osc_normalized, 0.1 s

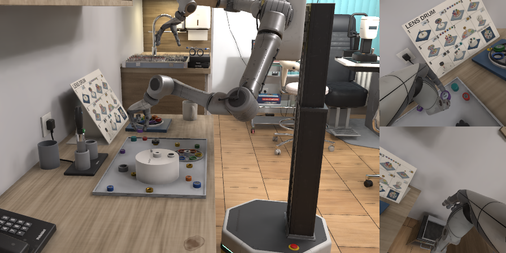R 633 -296 380, 0 0 -100, 100 -8 0, 104, tips 9 -10 133, 25 112 135, 7 113 135, -11 113 131. L 614 304 80, 1 -16 -99, -100 -1 -1, 12, tips 15 -31 134, 16 -68 135, 7 -49 67, -11 -46 60. Base. Camera 118 1794 574, 18 -94 -30, -98 -19 1

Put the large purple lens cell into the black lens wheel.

[0.000, 0.000, 0.000, 0.000, 0.000, 0.000, -1.00, 0.000, 0.000, 0.000, 0.000, 0.000, 0.000, 0.000, 0.000, 0.000, 0.000, 0.000, 0.000, 0.011, -0.151, 0.006, -0.002, -0.001, -0.066, 1.00, 0.000, 0.000, 0.000, 0.000, 0.000, 0.000, 0.000, 0.000, 0.000, 0.000, 0.000, 0.000, 0.000, 0.000, 0.000]
